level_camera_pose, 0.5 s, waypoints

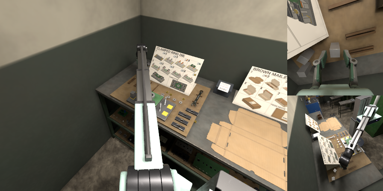R -19 711 1051, 0 100 0, -73 0 -68, 50. Base. Camera 792, 0 70 72, 100 0 0
R495678513500600500427500432050 B500500500

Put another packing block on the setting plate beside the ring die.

R495682513500600500427500432050
